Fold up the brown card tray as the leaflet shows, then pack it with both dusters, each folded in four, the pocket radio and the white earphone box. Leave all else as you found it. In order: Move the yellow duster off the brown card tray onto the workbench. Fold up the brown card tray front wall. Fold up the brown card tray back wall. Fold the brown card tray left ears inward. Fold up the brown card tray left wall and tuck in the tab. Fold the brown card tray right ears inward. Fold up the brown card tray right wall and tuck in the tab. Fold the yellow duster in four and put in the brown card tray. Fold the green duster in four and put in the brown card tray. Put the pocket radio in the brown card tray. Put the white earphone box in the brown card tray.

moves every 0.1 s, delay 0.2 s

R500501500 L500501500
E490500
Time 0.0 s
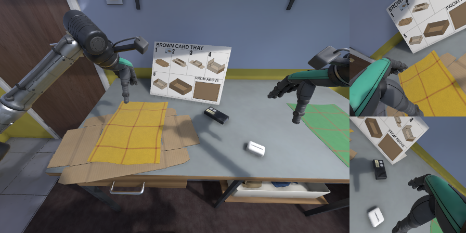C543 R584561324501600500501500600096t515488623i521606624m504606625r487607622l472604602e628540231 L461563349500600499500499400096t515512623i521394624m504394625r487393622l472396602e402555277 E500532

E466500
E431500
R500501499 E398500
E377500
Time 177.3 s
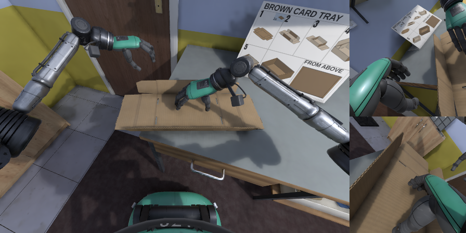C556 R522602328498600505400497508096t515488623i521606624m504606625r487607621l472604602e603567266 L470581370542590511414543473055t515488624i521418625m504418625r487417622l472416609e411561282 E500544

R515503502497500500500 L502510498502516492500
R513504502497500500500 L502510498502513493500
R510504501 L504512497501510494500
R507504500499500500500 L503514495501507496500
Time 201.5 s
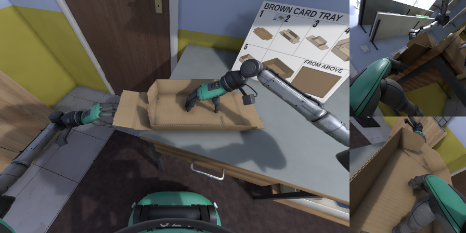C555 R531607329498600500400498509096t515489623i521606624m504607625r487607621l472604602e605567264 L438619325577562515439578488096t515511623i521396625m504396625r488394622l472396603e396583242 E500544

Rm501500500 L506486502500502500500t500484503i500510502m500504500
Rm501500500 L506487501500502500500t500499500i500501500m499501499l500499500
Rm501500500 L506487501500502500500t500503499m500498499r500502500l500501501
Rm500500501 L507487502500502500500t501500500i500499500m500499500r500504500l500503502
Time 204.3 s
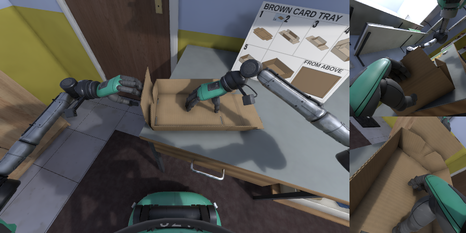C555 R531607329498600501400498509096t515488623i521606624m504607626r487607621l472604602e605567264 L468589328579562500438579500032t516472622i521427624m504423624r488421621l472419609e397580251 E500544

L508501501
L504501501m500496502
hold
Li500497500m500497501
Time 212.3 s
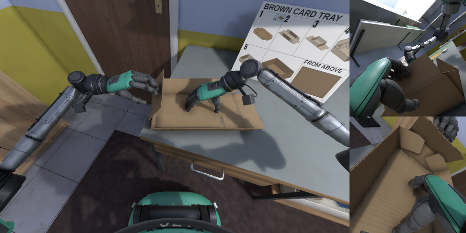C555 R531607329499600500400498509096t515488622i521606624m504607625r487607621l472604602e605567264 L476585327577564500436577500062t515491624i521415625m504412625r488415622l472412609e398580253 E500544

L489500500m500501500
L493501500
L497501501m500502500
hold
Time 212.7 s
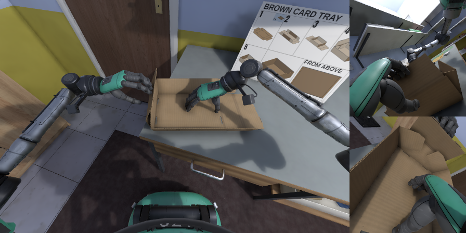C555 R531607329498600500400498509096t515488622i521606624m504606625r487607621l472604602e605567264 L471584327579562500438579500063t515492624i521415625m504412625r488414622l472411609e397579252 E500544

L500501501500500499500
hold
L500502501
hold
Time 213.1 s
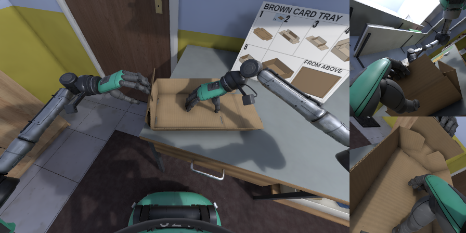C555 R531607329498600500400498509096t515488622i521606624m504607625r487607621l472604602e605567264 L471584327579561500439579500063t515492624i521415625m504414625r488414622l472411609e397579251 E500544

hold
hold
hold
Li499499500
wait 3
Li500499500
Rt500505501
hold
hold
Rm499497500 Li501499500
hold
hold
Rm500498501
L502502501i500501500
L505502501
L508502500
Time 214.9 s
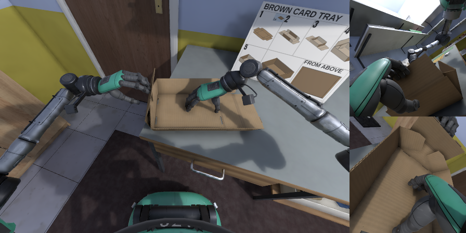C555 R531607329499600500400499509096t515488622i521606624m504606625r487607621l472604602e605567264 L471584328579561500439579500063t515492624i521413625m504414625r488414622l472411609e397580252 E500544

L509502500
L510502501i499500500
L511503501
L511503501
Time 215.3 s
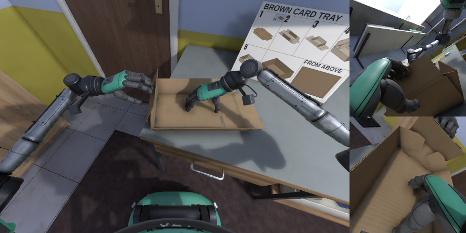C555 R531607329498600500400498509096t515488622i521606624m504606625r487607621l472604602e605567264 L474584328579561500439579500063t515492624i521414625m504414625r488414622l473411609e398580252 E500544

L511504501
Rm500498501 L511504501500500501500
L510505501
L510505501500500502500
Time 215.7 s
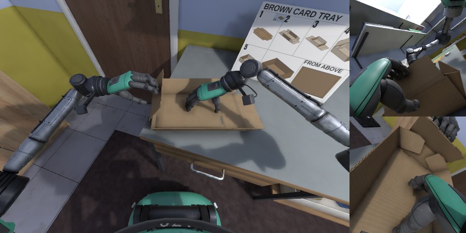C555 R531607329498600500400498509096t515488622i521606624m504606625r487607621l472604602e605567264 L479585328579562500438579500063t515492624i520414625m504414625r488414622l473411609e400582253 E500544

L510506501500500503500i501500500
L509505500500500505500m499500500
L508504501500500507500
L506504501500500510500e493489507
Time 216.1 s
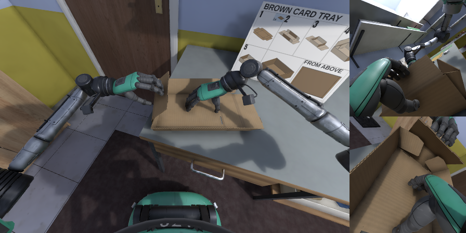C555 R531607329498600500400498509096t515488622i521606624m504606626r487607621l472604602e605567264 L483587328576565500435576500063t515492624i521414625m504414625r488414622l473411609e401582254 E500544

L505504501500500511500m500500501
L505503501500499512500
L505504500499499512500
L504504501499500512500
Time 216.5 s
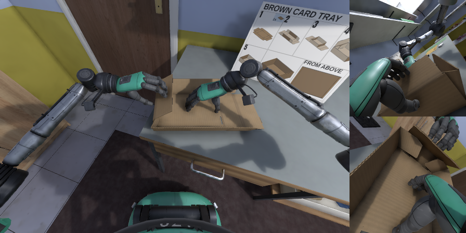C555 R531607329498600501400498509096t515488622i521606624m504606626r487607621l472604602e605567264 L484588328566575500425566500063t515492624i521414625m504414625r488414622l473411609e399578257 E500544

Rm501498500 L504504501500500512500
L504504501500500511500m500501500
L503504501500500507500
L502505500500500504500
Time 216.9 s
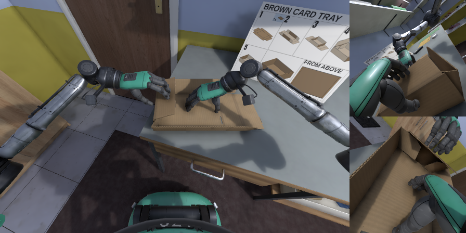C555 R531607329499600501400498509096t515488622i521606624m504606625r487607621l472604602e605567264 L485588328553585500415553500063t515492624i521414625m504414625r488414622l473411609e398574261 E500544

hold
hold
hold
Lm500501501
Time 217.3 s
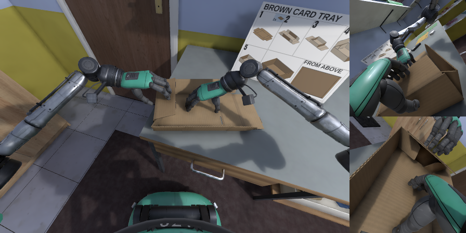C555 R531607329498600501400498509096t515488622i521606624m504606625r487607621l472604602e605567264 L486589328551586501414551500063t515492624i521414625m504414625r488414622l473411609e397573261 E500544

hold
Rm500498501
Rt501505501
L501505501
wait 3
Lm500500502
hold
Rm501498501
Lm500500501
hold
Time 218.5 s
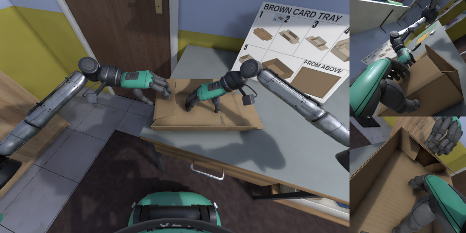C555 R531607329498600501400498509096t515488622i521606624m504606626r487607621l472604602e605567264 L486589328551586501414551500063t515492624i521414625m504414626r488414622l473411609e397573261 E500544

hold
hold
hold
Lm500499500
hold
Rm500498500
hold
Lm499500500
hold
hold
hold
Lm500500501
hold
Li499500500
hold
Lm500500501
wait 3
Lm500500501
L501504501499500502500t500498500i501502500m500502501r500502500l500502500
L499505501499500504500t500495500m500501500
L498505501499500506500t501487500i500506500m500503500r500504500l500504500
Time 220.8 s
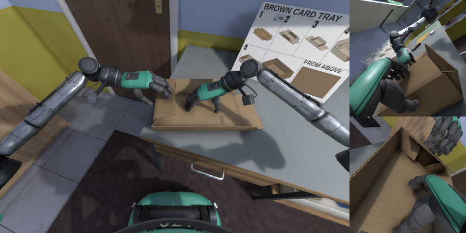C555 R531607329499600501400499509096t515488622i521606624m504606625r487607621l472604602e605567264 L486589328551586501414551500063t515492624i520414625m504414625r488414622l473412609e397573262 E500544

Rm501498501 L499507501500500508500t501476497i499512499m500508499
L500507501500500509500t501475496i499515499m500510499r500504500l500504500
L500508501500500509500t502475493i500519497m500513498
L502510500499500509500t499507501i500503500m500501501l500501500
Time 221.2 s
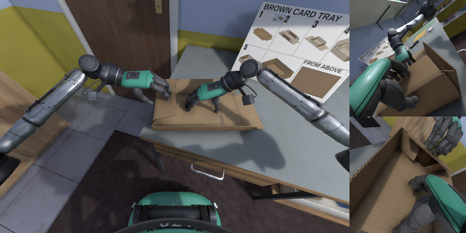C555 R531607329499600501400499509096t515488622i521606624m504607625r487607621l472604602e605567264 L485589328544590501410544500045t516477624i521418625m504416625r488418622l473416610e397571263 E500544

L503513500499500509500t499513501m500502501r500502500l500501500
L504516500499501510500t499515502i500504501m500501502l500501500
L504519500499501511500t500509501
L503522500499500511500t500501500i500505501
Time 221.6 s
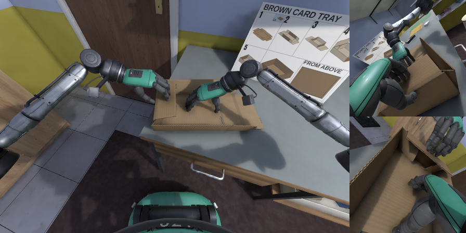C555 R531607329498600501400498509096t515488622i521606624m504606625r487607621l472604602e605567264 L485589328535594501406535500046t515481624i521419625m504422624r488420622l473418610e398569266 E500544

L502524500499500509500m500500502
L502525500
R500508501 Lt500499500i501505501
Lm500499502
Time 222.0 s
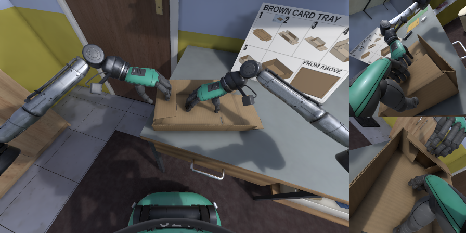C555 R531607330498600501400498509096t514488622i521606624m504606626r487607621l472604602e605568265 L485588329530595502405530500048t515485624i521420625m504423625r488421622l473419610e398568268 E500544

Rt503505501m501499500 Li501506501
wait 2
Lm499498503
Rt504504501 Lm499497503
Li500506501
Li500506500
Lm499496502
Rt504504501
Lm499495502
Li501507500m499495503
Rt505504501 Lm499494503
hold
Rm500499501
Lm499493503
Rt504504501
Li501508500
Rm500499500 Lm499492503
